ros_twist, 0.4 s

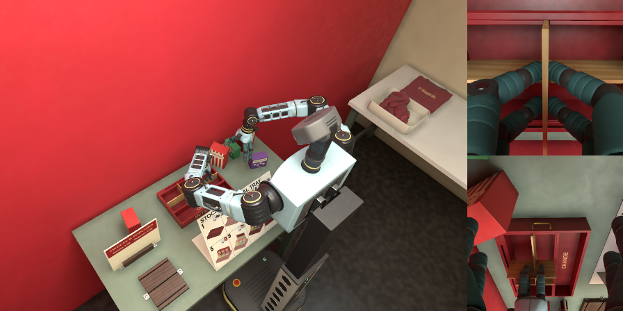R 487 -96 197, 0 22 -98, -100 0 0, 112, tips 19 -66 131, 19 66 131, -19 66 131, -19 -66 131. L 517 119 80, 0 0 -100, 1 100 0, 0, tips 19 7 130, 19 -6 130, -19 -6 131, -19 7 130. Base. Camera -266 738 1548, 43 -45 -78, -64 -76 9

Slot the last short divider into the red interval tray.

right_twist: {linear: {x: 0.000, y: 0.000, z: 0.000}, angular: {x: 0.00, y: 0.00, z: 0.00}}
right_gripper: {position: 0.112}
right_thumb: {thumb_x: 0.000, thumb_y: 0.000, thumb_z: 0.000}
right_index: {index_x: 0.000, index_y: 0.000, index_z: 0.000}
right_middle: {middle_x: 0.000, middle_y: 0.000, middle_z: 0.000}
right_ring: {ring_x: 0.000, ring_y: 0.000, ring_z: 0.000}
left_twist: {linear: {x: 0.000, y: 0.002, z: -0.013}, angular: {x: 0.00, y: 0.00, z: 0.00}}
left_gripper: {position: 0.000}
left_thumb: {thumb_x: 0.000, thumb_y: 0.000, thumb_z: 0.000}
left_index: {index_x: 0.000, index_y: 0.000, index_z: 0.000}
left_middle: {middle_x: 0.000, middle_y: 0.000, middle_z: 0.000}
left_ring: {ring_x: 0.000, ring_y: 0.000, ring_z: 0.000}
cmd_vel: {linear: {x: 0.000, y: 0.000}, angular: {z: 0.000}}
